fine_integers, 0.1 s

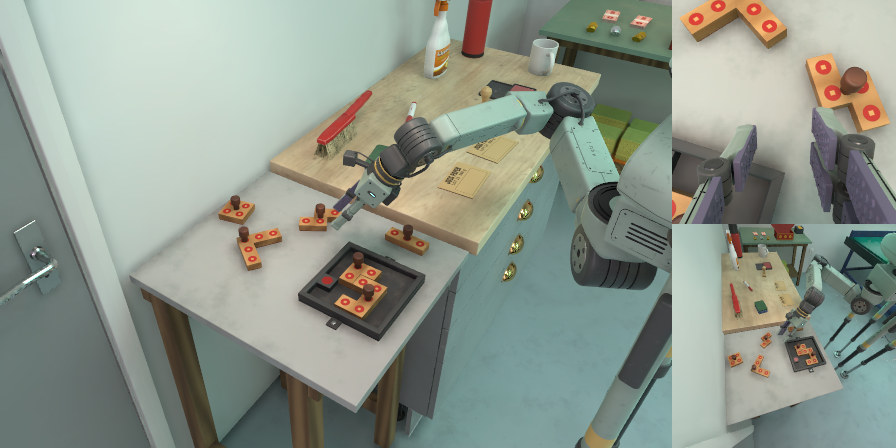R 705 162 72, 50 28 -82, 47 -88 -1, 39. Base. Camera 40 833 830, 55 -54 -64, -70 -71 0
70474,16174,7174,-27690,-6943,-8746,3866,0,0,0

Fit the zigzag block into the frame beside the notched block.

75015,14230,7175,-26862,-8947,-8429,3867,-25,5,0
